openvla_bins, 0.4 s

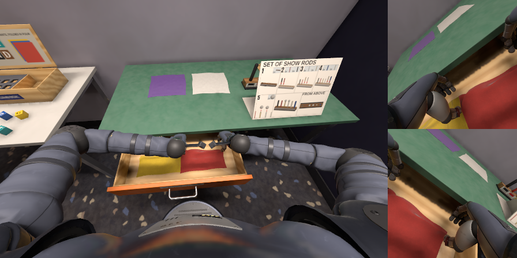R 147 91 703, -3 60 80, -8 -80 60, 36, tips 15 21 124, 21 72 125, 4 72 125, -13 73 122, -28 75 109. L -55 103 691, 3 60 80, 8 80 -60, 37, tips 15 -21 124, 21 -73 125, 4 -72 125, -12 -73 121, -27 -75 109. Base. Head -3 54. Camera 1380, 0 -58 -81

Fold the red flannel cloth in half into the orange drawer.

129 144 164 125 128 128 96 128 128 128 128 128 128 128 128 128 128 128 128 128 128 128 130 143 165 120 129 128 98 128 128 128 128 128 128 128 128 128 128 128 128 128 128 128 128 128 128 128 128
